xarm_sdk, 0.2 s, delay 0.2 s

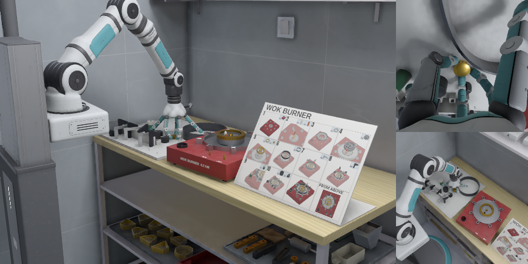R 593 187 23, 0 0 -100, -67 -74 0, 35, tips 0 -25 147, 111 -36 131, 15 21 147, -15 21 147, -113 -37 129. Base. Camera -443 -1584 626, 53 80 -28, 84 -55 -1
arm.set_servo_cartesian([592.6, 187.4, 23.0, 180.0, -0.2, -42.0])
arm.set_gripper_position(188)
arm.move_thumb(0.0, -25.3, 146.6)
arm.move_index(110.9, -36.2, 131.0)
arm.move_middle(14.9, 20.5, 146.6)
arm.move_ring(-15.3, 20.7, 146.8)
arm.move_little(-112.9, -36.9, 129.0)
base.move(0.0, 0.0, 0.0)

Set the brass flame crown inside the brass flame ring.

arm.set_servo_cartesian([592.6, 187.4, 22.9, 180.0, -0.2, -42.0])
arm.set_gripper_position(94)
arm.move_thumb(0.0, -18.5, 144.4)
arm.move_index(110.0, -36.2, 130.9)
arm.move_middle(11.3, 15.7, 144.4)
arm.move_ring(-10.8, 15.0, 144.7)
arm.move_little(-110.9, -35.9, 131.0)
base.move(-0.1, 0.0, 0.0)
